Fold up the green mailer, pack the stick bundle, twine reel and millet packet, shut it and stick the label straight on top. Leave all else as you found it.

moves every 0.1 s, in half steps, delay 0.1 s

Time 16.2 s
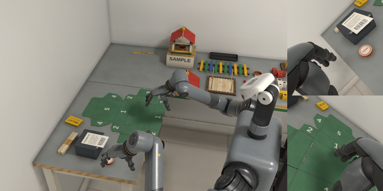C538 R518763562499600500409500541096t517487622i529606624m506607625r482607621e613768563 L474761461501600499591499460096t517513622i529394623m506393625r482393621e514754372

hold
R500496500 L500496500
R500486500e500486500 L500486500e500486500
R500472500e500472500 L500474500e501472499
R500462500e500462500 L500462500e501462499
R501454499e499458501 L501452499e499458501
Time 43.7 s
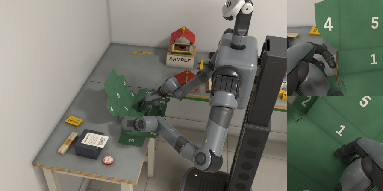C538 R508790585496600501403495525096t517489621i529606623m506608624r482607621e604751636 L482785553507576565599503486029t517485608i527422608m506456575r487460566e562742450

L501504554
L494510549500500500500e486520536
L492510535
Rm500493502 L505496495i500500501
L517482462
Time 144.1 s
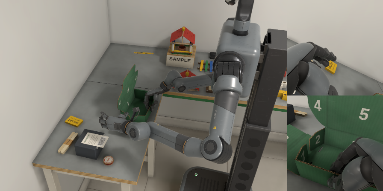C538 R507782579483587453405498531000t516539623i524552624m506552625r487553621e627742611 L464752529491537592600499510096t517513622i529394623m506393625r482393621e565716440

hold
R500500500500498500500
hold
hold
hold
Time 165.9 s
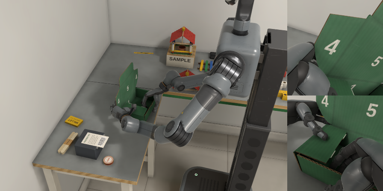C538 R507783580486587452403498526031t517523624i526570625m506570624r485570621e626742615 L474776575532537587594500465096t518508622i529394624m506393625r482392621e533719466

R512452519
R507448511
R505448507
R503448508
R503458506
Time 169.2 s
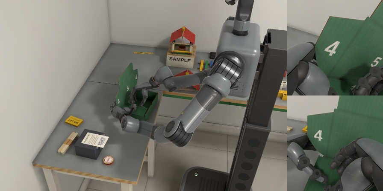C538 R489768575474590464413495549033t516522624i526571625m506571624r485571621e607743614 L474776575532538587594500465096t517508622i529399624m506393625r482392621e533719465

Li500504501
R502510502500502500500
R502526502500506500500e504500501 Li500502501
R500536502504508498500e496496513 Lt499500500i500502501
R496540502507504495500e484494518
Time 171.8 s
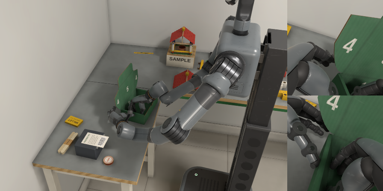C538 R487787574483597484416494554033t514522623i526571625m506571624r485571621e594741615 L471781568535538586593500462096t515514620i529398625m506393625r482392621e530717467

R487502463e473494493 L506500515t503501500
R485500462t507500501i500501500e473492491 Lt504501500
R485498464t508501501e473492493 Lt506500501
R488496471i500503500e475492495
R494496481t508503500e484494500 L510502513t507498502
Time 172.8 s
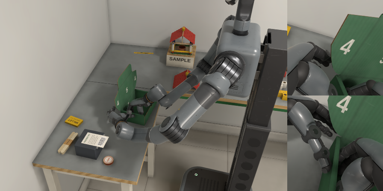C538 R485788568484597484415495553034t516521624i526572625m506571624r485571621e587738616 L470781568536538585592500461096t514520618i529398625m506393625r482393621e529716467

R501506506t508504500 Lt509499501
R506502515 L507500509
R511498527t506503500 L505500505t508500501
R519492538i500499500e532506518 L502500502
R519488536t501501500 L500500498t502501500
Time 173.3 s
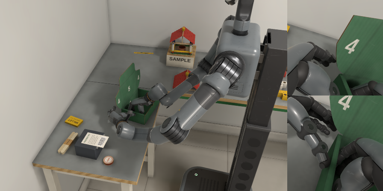C538 R487788572484597483415495553032t522524624i526573625m506571624r485571621e590738619 L471781569536538586592500461096t521518619i529398625m506393625r482393621e530717467

R510492519t495499500 Lt497498502
Rt494498500i500499500 Lt495496503
Rt495498500 Lt495495502
hold
hold
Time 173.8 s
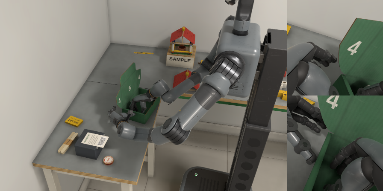C538 R489787576484597483416495554032t518523624i526572625m506571624r485571621e594739621 L471781569535538586593500463096t519514621i529398625m506393625r482393621e530717467

Rt499499500
L502498500
R500500500
hold
hold
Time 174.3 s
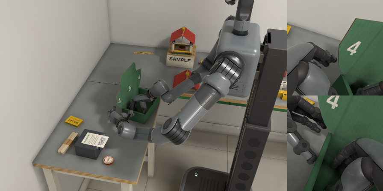C538 R489787576484597483416495554033t517522624i526571625m506571624r485571621e594739621 L471781569534538586593500463096t517513622i529398625m506393625r482393621e531717466

hold
hold
hold
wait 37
R517474522494498503500t500498500i500502500m500502500r500502500 L504488498
R536448544487498506500t500493500i501507500m500508500r499508500 L505474495
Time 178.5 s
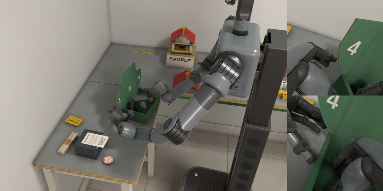C538 R489786577483597483416495553033t517522624i526571625m506571624r485571621e594739621 L471781569534538586593500463096t517513622i529396624m506393625r482393621e531717466

R545438553483498508500t500489500i501511500m500511500r499511500 L508468501
R544436549485496508500 L509470509
R542438549485496508500e561480555 L510476513
R541442551485498508500e563474555 L508484517
R541446555483498506500 L508498519
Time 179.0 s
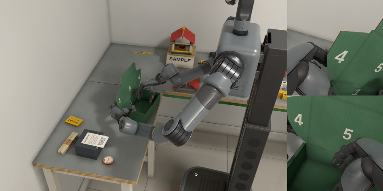C538 R501770590477592469414496552055t517511624i527582625m506582624r484582621e611736635 L473773570534538586593500463096t517513622i529396624m506393625r482393621e531715462

R544452561483498506500 L508512517
R547460567485498508500 L505522509
R544468565487498508500 L502522504
R527482539491498505500 L500522500
R508494513 L500522500
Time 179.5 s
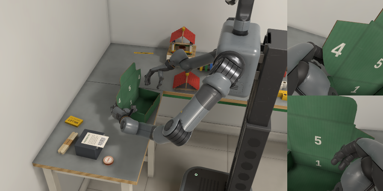C538 R512758606472585456414497550055t517511624i527583625m506582624r484583621e631725647 L475777573534538586593500463096t518513622i529396624m506393625r482393621e532718465

L500522498t498500500
L500522496
L500524498t493499500
L502524500
L502520498
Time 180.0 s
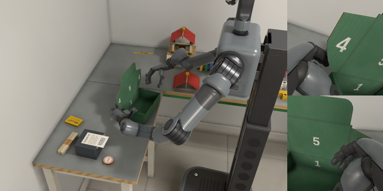C538 R513758607471585455413497550055t517511624i527583625m506582624r484583621e632724648 L475780573535537586593499463096t527514622i529396624m506393625r482393621e531719467

Lt488498500
Lt486498500
Lt484498500
Lt483497500
Lt481497499
R496502500 Lt480496499
R494502501 Lt479496499
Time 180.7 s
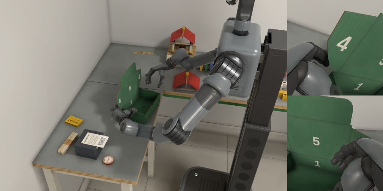C538 R513758607471585455413497550055t517511624i527583625m506582624r484583621e632724648 L475780573535537586593498463096t526514622i529396624m506393625r482393621e531719467

Lt479495499
R496502500 Lt479494499
Lt479493499
Lt480492500
hold
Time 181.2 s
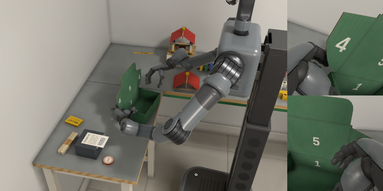C538 R512758607471585455413497550055t517511624i527583625m506582624r484583621e632724648 L475780573536536586593497463096t523512621i529396624m506393625r482393621e531718467

hold
Lt480493499
hold
L498522496
L498526496
R494502501500500498500 L496528497
L496530497
L497530494t480494499
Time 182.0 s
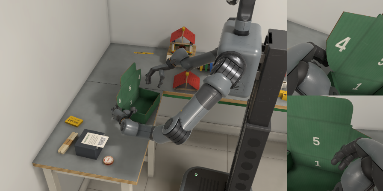C538 R513758606472585455413498550055t517511624i527583625m506582624r484583621e632724648 L475780574536536586593497463096t522511622i529396624m506393625r482393621e531718468

hold
hold
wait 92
R510492519487498508500t500506500i500496500m500495500r500495500 L496494497
R525482535474494517500i499490500m500490500r501490500 L489466491
R531476542468494520500t500506500i499494500m500495500r500495500 L475466461
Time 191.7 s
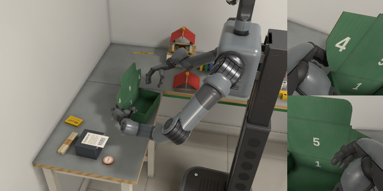C538 R513757608470582452413498550053t517512624i527582625m506581624r484581621e635722649 L475779573536537586593496463096t519510622i529396624m506393625r482393621e531718466

R531472542466494520500t500504500i499494500m500495500r500495500 L463478430t499489503i500499500m500503500r500503500
R529472541468494522500t500504500 L459490412t510494503m500508500r501509500
R525472541468496522500t500504500 L461496414500500504500t511494502m500512500r501511500
R524472543468496520500t500507499i500495499m500498500 L470492433492496513500t507492500m500512500r501511500
R522470544468494520500t500501500i500500499m500499500 L478482454481492523500t503493500m500512500r501511500
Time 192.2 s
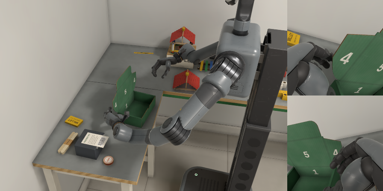C538 R521749618460558429411494545036t517520624i526572625m506573624r485573621e649704656 L466774556534538586593500463086t514500624i529395624m506401625r483401621e529710459

R522470544468494522500i500501500 L484478466477490527500t501497500m500505500r500504500
R520470544466494522500e483448526 L484476468475492527500t501499500m500505500r500504500
R517468542466494520500e482466518 L482478468473492527500t501487500i499510503m500502500r500500499
R514466534468494520500e482476514 L480478468473492528500t500499500i499505501r500501500
R506464519474494517500 L480480468473494524500i499508500m500501500r500503500
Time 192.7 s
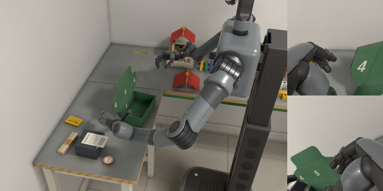C538 R526740630456526414410490543034t517521624i526572625m506572624r485573621e645687665 L460769545516562577594515469070t517491624i529397625m506412625r484411621e535706449

R499464504480496515500 L478478470470496522500i499508499
R496478497487498508500 L476478471468496522500
R498492496 L474478471468496520500i499507499
L472480471468498518500t501487499i500503500m500504499
L470480471466498516500t501500500i500501500m500501500
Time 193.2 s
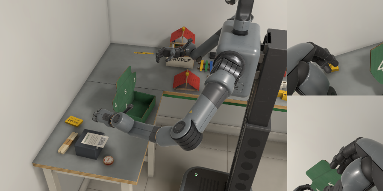C538 R527732632458507410410488542035t517521624i526572625m506572624r485573621e643686666 L453764536497582557591526467064t516493624i527411625m506413625r484414621e537700444

L468478472466498514500t500503500i500501500m500499500
L466478470465498512500i500502500
R500500500 L462482466463498509500
L457486463462500505500
L451494462463498496500
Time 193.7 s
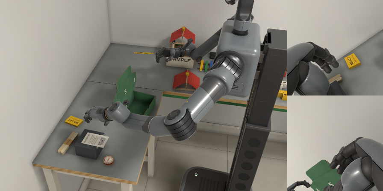C538 R527732632457507410410488542035t517521624i526572625m506572624r485573621e643686666 L442759526485596524588524459063t517492624i527414625m506414624r484414621e527683445

L451510462466496488500e445438545
L458538471473494481500e450462553
L469556480483494478500
L485542490492496485500
L496514497497498494500
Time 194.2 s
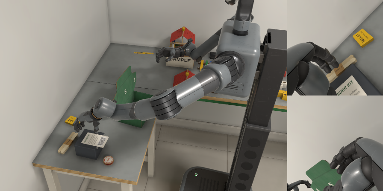C538 R527732632457507410410488542035t517521624i526572625m506572624r485573621e643686666 L433766517497600501591503458063t517493624i527414625m506413624r484414621e517675456

hold
hold
hold
hold
L498502502
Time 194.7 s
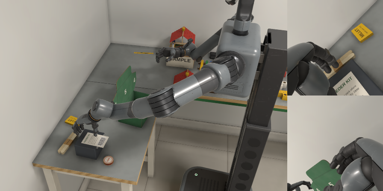C538 R527732632457507410410488542035t517521624i526572625m506572624r485573621e643686666 L432767517500600500591500459063t517493624i527414625m506413624r484414621e516675457

hold
hold
hold
B504500500
B516500500
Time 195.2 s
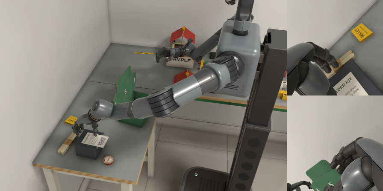C538 R527732632458507410410488542035t517521624i526572625m506572624r485573621e643686666 L432767517500600500591500459063t517493624i527414625m506413624r484414621e516675457

L496502500 B532500500
B545500500
B551500500
B551500500
B544500499
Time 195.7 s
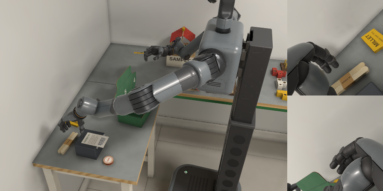C538 R506732638458507410410488542035t517521624i526572625m506572624r485573621e626686672 L412768523500600500591500459063t517493624i527414625m506413624r484414621e499675463

B532500499
B515500500
hold
hold
hold
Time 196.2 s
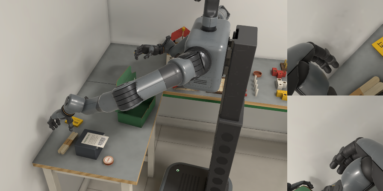C538 R496732641458507410410488541035t517521624i526572625m506572624r485573621e613686676 L401768526500600500591500459063t517493624i527414625m506413624r484414621e485675467

hold
hold
hold
hold
hold
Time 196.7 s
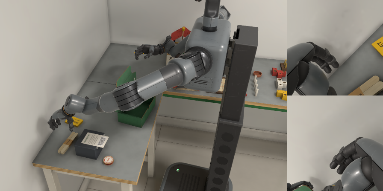C538 R496732641458507410410488541035t517521624i526572625m506572624r485573621e613686676 L402768526500600500591500459063t517493624i527414625m506413624r484414621e486675467

L504538498500498500500t500498500i500503500m500503500r500503500
L503580496500494500500t501492500i500504500m500502500
L505600493502492500500t500499500i500501500m500502500r500502500
L505592493502494500500t500495500i500503500m500503500r500504500
L505570495500496500500t501485498i499509499m500506499
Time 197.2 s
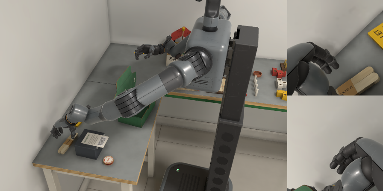C538 R496732641458507410410488542035t517521624i526572625m506572624r485573621e613686676 L403784525500600500593500463056t517489624i527417625m506416625r484416621e486685469

L504544500t500501500i500501500m500501500
L502528500t500490499i499507500m500505500
L500522500t499506500i500498500m500500501
L500514498t500504500i500498500
Lt500505500
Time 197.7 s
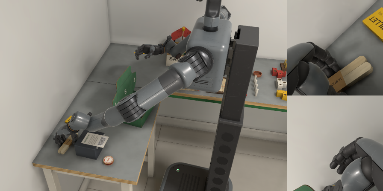C538 R497732641458507410410488541035t517521624i526572625m506572624r485573621e613686676 L403792525500600500593500464045t517483623i526422625m506421625r484419621e487694473

Lt500506500
L502514498t500506501m500498500
L504512498t500506501
L504504498t500506501
L504498498t500501500i500503500m500503500r500503500
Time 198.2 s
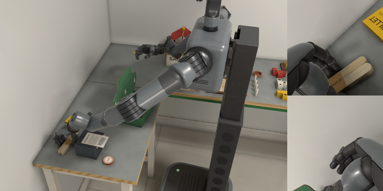C538 R497732641458507410410488541035t517521624i526572625m506572624r485573621e613686676 L403792525500600500593500464049t517484624i527420625m506419625r484419621e487694473

L502496498t500496500i500505500m500505500r500505500
Lt500495500m500505500r500505500
Lt500495500i500505500m500505500r500505500
Lt500496500i500505500m500505500r500505500
Lt500496500i499505500m500505500r500505500
